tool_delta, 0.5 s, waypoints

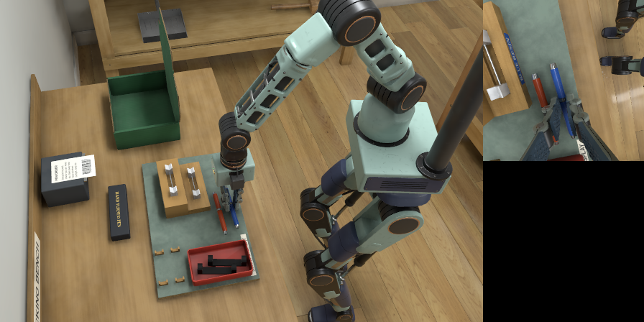R 8 1078 750, -1 100 0, 97 1 26, 12. Base. Camera 1118, 3 77 64, 100 -3 0

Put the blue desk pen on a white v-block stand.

R562439444500500501496 B500500500
